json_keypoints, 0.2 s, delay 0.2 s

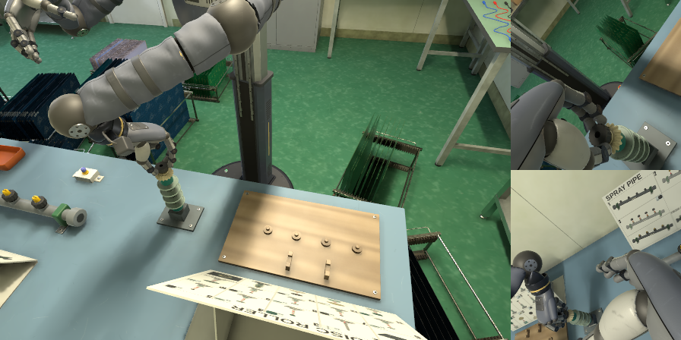R 510 -99 436, -1 90 -44, 93 -15 -33, 96, tips 15 -12 123, 21 106 124, 4 106 125, -13 107 122, -28 104 102. L 550 169 196, 0 -1 -100, 99 -16 0, 22, tips 15 -28 124, 24 -64 125, 7 -66 125, -10 -43 56, -22 -42 51. Base. Camera 840 617 676, -57 -38 -73, -51 86 -4
{"right": {"points": [511.4, -207.0, 488.4, 456.1, -90.4, 454.9, 564.4, -107.8, 416.9], "thumb": [14.9, -12.1, 123.1], "index": [21.1, 105.7, 124.2], "middle": [3.9, 106.3, 125.3], "ring": [-12.5, 106.7, 121.6], "little": [-28.1, 104.4, 102.2]}, "left": {"points": [550.4, 170.1, 316.1, 571.1, 166.0, 196.2, 529.6, 172.8, 196.1], "thumb": [14.6, -27.6, 124.1], "index": [23.9, -63.6, 125.3], "middle": [6.7, -65.5, 125.2], "ring": [-10.2, -42.9, 56.3], "little": [-21.8, -41.6, 51.4]}, "base": [0.0, 0.0, 0.000]}

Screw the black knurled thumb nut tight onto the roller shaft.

{"right": {"points": [511.3, -207.7, 488.3, 456.0, -91.1, 454.7, 564.3, -108.4, 417.0], "thumb": [14.9, -12.0, 123.1]}, "left": {"points": [550.7, 169.2, 317.1, 571.3, 165.7, 197.1, 530.3, 172.0, 197.1], "thumb": [14.6, -26.5, 124.1], "index": [23.9, -64.8, 125.4], "middle": [6.6, -66.7, 125.4], "ring": [-10.6, -42.5, 55.7], "little": [-21.1, -40.7, 52.2]}}
